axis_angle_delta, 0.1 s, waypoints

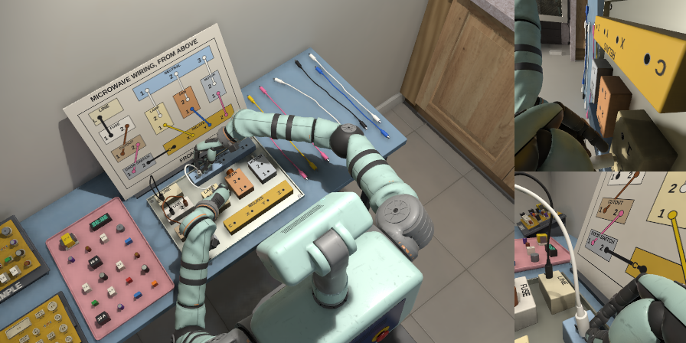R 593 6 47, -33 56 -76, 82 57 6, 0, tips 12 36 102, 14 46 104, 5 36 57. L 504 16 47, 66 -4 -75, -10 98 -14, 15, tips 10 -19 105, 13 -57 105, 5 -36 62. Base. Camera -101 201 1289, 42 -23 -88, -58 -81 -6

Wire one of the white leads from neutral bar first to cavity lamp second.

right position: -0.3 0.3 -0.2; rotation: -0.48 0.85 0.22 1.2; thumb: 0.2 0.2 0.0; index: 0.0 -0.3 -0.1; middle: 0.0 0.0 0.1
left position: 0.2 0.0 1.2; rotation: -0.71 0.67 0.21 0.2; gripper: 1.6; thumb: 0.7 0.0 0.1; index: 0.0 0.0 0.0; middle: 0.0 0.0 0.0
base: 0.0 0.1 0.0
